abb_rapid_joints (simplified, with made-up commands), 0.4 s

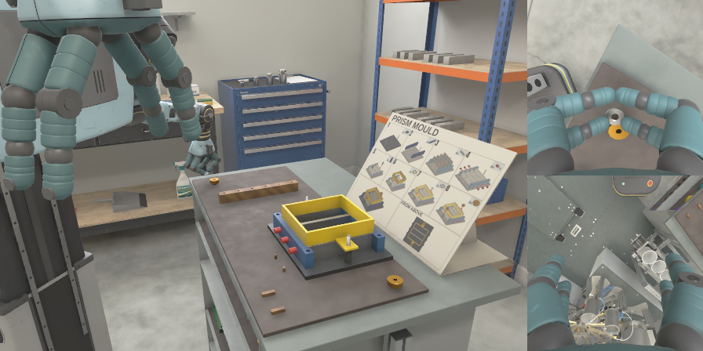R joints -43 132 60 104 -59 90 138, 426 -197 455, 0 0 -100, 0 100 0, 112, tips 19 -66 131, 19 66 131, -19 66 131, -19 -66 131. L joints -50 18 76 69 -133 75 -7, -145 656 37, -10 3 -99, 24 97 1, 0, tips 18 7 109, 19 -7 108, -19 -14 109, -19 14 109. Torso joints 887. Base. Camera 658 -402 539, -44 82 -37, 89 46 -3
T_ROB_R: MoveAbsJ [-43.0,132.4,59.9,104.1,-58.8,90.0,138.4], v10, fine, tool0;
T_ROB_R: g_MoveTo 111.7;
T_ROB_R: Set_thumb [18.6,-65.9,131.2];
T_ROB_R: Set_index [18.6,65.7,131.2];
T_ROB_R: Set_middle [-18.6,65.7,131.2];
T_ROB_R: Set_ring [-18.6,-65.7,131.2];
T_ROB_L: MoveAbsJ [-49.7,17.6,75.5,68.7,-132.9,75.4,-6.9], v10, fine, tool0;
T_ROB_L: g_MoveTo 0.0;
T_ROB_L: Set_thumb [18.4,6.7,108.5];
T_ROB_L: Set_index [18.6,-7.1,108.4];
T_ROB_L: Set_middle [-18.6,-13.8,109.0];
T_ROB_L: Set_ring [-18.6,13.8,109.0];
Set_torso [886.6];
Set_base [0.0,0.0,0.0];

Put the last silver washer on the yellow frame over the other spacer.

T_ROB_R: MoveAbsJ [-43.1,132.4,59.9,104.1,-58.8,89.9,138.4], v10, fine, tool0;
T_ROB_L: MoveAbsJ [-54.1,8.2,77.6,99.2,-131.5,90.3,-12.2], v400, fine, tool0;
T_ROB_L: Set_thumb [18.3,6.3,108.2];
T_ROB_L: Set_index [18.6,-6.1,107.5];
T_ROB_L: Set_middle [-18.6,-10.4,107.3];
T_ROB_L: Set_ring [-18.6,10.4,107.3];
